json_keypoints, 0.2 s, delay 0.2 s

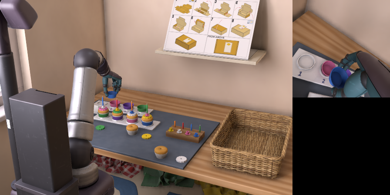R 670 264 112, 0 0 -100, 99 -14 0, 51, tips 15 15 124, 24 81 126, 6 80 126, -10 40 63, -21 40 57. Camera -892 -821 830, 81 46 -37, 49 -87 -2
{"arm": {"points": [670.4, 263.7, 232.4, 634.9, 268.5, 112.5, 704.8, 258.6, 112.3], "thumb": [15.4, 14.7, 124.4], "index": [23.5, 80.5, 125.5], "middle": [6.2, 80.1, 125.5], "ring": [-9.6, 40.4, 62.8], "little": [-20.9, 40.0, 56.7]}}

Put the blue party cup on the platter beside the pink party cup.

{"arm": {"points": [705.0, 348.0, 192.6, 671.8, 346.8, 72.4, 739.3, 349.3, 72.7], "thumb": [15.3, 16.7, 124.3], "index": [23.6, 80.3, 125.5], "middle": [6.2, 79.2, 125.3], "ring": [-9.6, 40.4, 62.6], "little": [-20.6, 40.1, 56.7]}}
